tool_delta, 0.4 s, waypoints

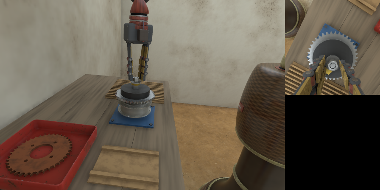R -13 179 596, 0 100 -1, -89 0 -45, 33. Camera 356, 2 40 92, 100 -6 0

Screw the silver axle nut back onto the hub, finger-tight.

R499502500500500473484
